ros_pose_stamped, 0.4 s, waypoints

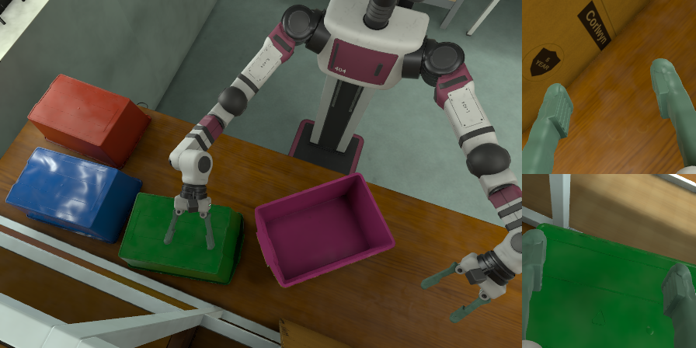R 758 -270 1083, 87 21 -44, 23 -97 0, 100. L 677 341 1146, 63 -38 -68, -56 -83 -6, 70. Camera 819 -23 1953, -33 -15 -93, -36 93 -2
right_pose: {position: {x: 0.7575, y: -0.2698, z: 1.0827}, orientation: {x: -0.843, y: -0.098, z: -0.526, w: 0.062}}
right_gripper: {position: 0.1000}
left_pose: {position: {x: 0.6765, y: 0.3413, z: 1.1458}, orientation: {x: 0.873, y: -0.277, z: 0.390, w: 0.091}}
left_gripper: {position: 0.0698}

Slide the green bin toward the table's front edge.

right_pose: {position: {x: 0.7678, y: -0.3245, z: 1.0689}, orientation: {x: -0.866, y: -0.002, z: -0.500, w: 0.001}}
left_pose: {position: {x: 0.6765, y: 0.3409, z: 1.1459}, orientation: {x: 0.873, y: -0.277, z: 0.390, w: 0.092}}
